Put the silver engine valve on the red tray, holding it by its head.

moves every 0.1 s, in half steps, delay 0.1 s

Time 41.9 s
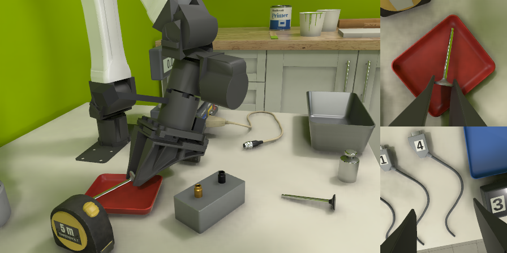C522 R495544245499600502529499596075 L476566360466591478443499582024

hold
hold
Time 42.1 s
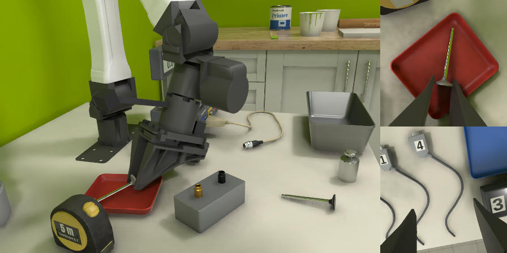C522 R495544245499600502529499596075 L476567360466591478443499582024

L496510496500498502500
hold
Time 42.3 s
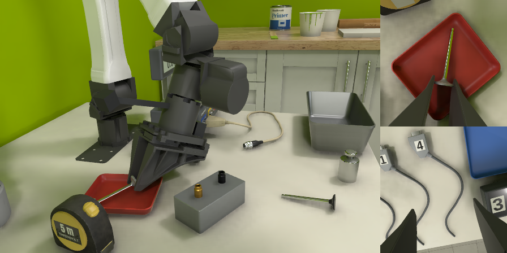C522 R495544245499600502529499596075 L476567359466591477443500582024

L494510499502498502510
hold
hold
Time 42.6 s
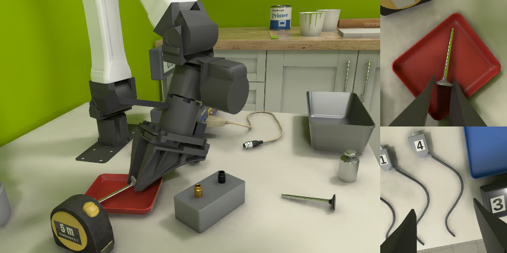C522 R495544245499600502529499596075 L476567359466591477443500582030

hold
L494504501502498504500
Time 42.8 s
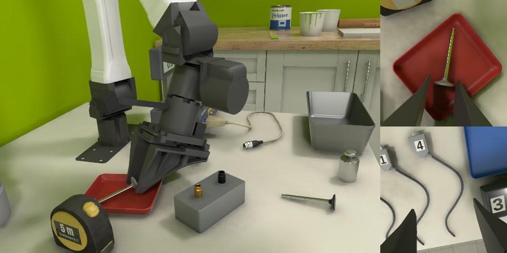C522 R495544245499600502529499596075 L476567359467591477443500582034

L492484503
L492456503
L494418503
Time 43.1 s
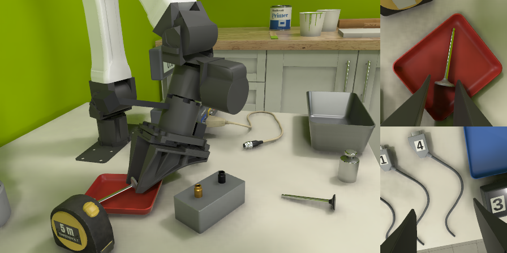C522 R495544245499600502529499596075 L476567359466591477443500582034

L500380498
L504360496
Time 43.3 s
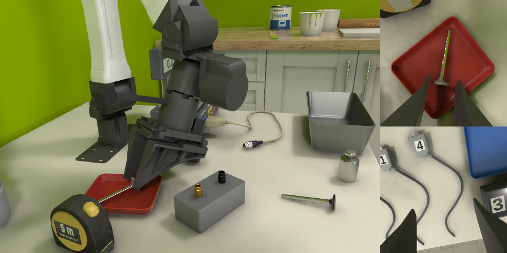C522 R495544245499600502529499596075 L475564359465591478443498582034

L498360500500498502526
L487378509
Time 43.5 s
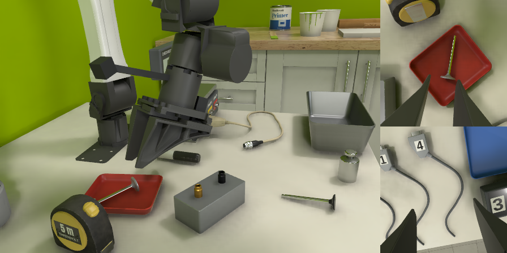C522 R495544245499600502529499596075 L478554358469592475443503582034

L481398514
L481428514
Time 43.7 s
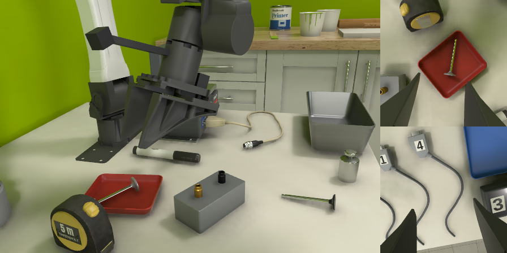C522 R495544245499600502529499596075 L478545357469592475443503582060

L483452512
hold
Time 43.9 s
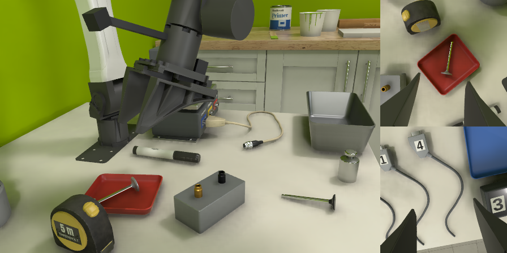C522 R495544245499600502529499596075 L477541358467591476443501582060

hold
hold
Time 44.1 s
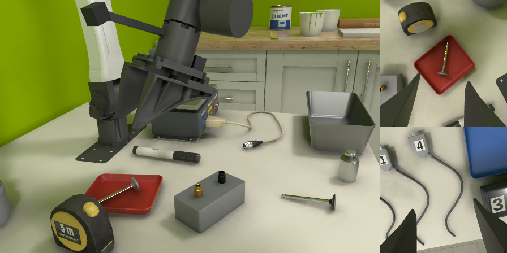C522 R495544245499600502529499596075 L476540359465591478443498582060

hold
hold
